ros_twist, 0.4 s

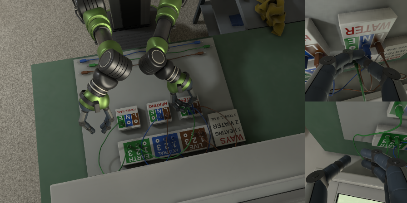R 725 -230 168, 59 -13 -79, -8 97 -22, 18, tips 0 -18 146, 12 17 147, -12 17 147. L 686 94 71, 59 17 -79, 7 96 27, 0, tips 0 7 144, 12 6 141, -12 -10 145. Base. Camera 899 -114 992, -27 9 -96, 20 98 4

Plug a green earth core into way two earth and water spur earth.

right_twist: {linear: {x: 0.000, y: 0.000, z: 0.000}, angular: {x: 0.00, y: 0.00, z: 0.00}}
right_gripper: {position: 0.018}
right_thumb: {thumb_x: 0.000, thumb_y: 0.000, thumb_z: 0.000}
right_index: {index_x: 0.000, index_y: 0.000, index_z: 0.000}
right_middle: {middle_x: 0.000, middle_y: 0.000, middle_z: 0.000}
left_twist: {linear: {x: 0.003, y: 0.002, z: -0.016}, angular: {x: 0.00, y: 0.00, z: 0.00}}
left_gripper: {position: 0.000}
left_thumb: {thumb_x: 0.000, thumb_y: 0.000, thumb_z: 0.000}
left_index: {index_x: 0.000, index_y: 0.000, index_z: 0.000}
left_middle: {middle_x: 0.000, middle_y: 0.000, middle_z: 0.000}
cmd_vel: {linear: {x: 0.000, y: 0.000}, angular: {z: 0.000}}
